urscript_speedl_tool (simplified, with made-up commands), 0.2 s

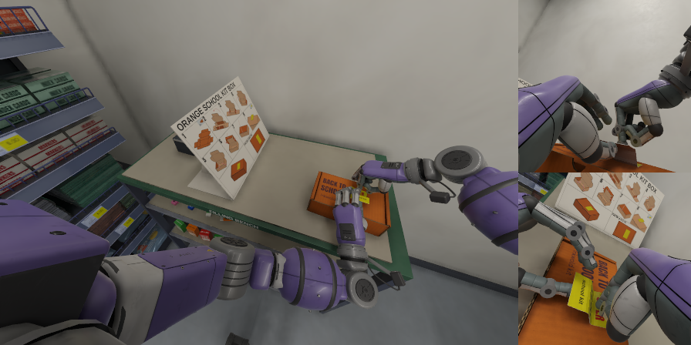R 312 428 336, -12 99 9, -76 -15 64, 0, tips 21 44 80, 18 45 124, 6 43 75, -10 40 66. L 279 401 290, 51 16 84, 46 78 -43, 26, tips 13 -24 124, 21 -64 126, 4 -65 125, -12 -65 121. Base. Head 20 46. Camera 1392, 0 72 69, 100 0 0

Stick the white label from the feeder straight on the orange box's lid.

right: speedl(in_tool([0.000, 0.000, 0.000, 0.00, 0.00, 0.00]), a=5)
right: rq_move(255)
right: set_thumb([0.000, 0.000, 0.000])
right: set_index([0.000, 0.012, 0.001])
right: set_middle([0.000, 0.000, 0.000])
right: set_ring([0.000, 0.000, 0.000])
left: speedl(in_tool([-0.003, 0.002, -0.025, 0.00, 0.00, 0.00]), a=5)
left: rq_move(180)
left: set_thumb([0.003, -0.007, 0.002])
left: set_index([0.000, 0.000, 0.000])
left: set_middle([0.000, 0.000, 0.000])
left: set_ring([0.000, 0.000, 0.000])
set_base([0.000, 0.000, 0.00])
set_head([0.00, 0.00])
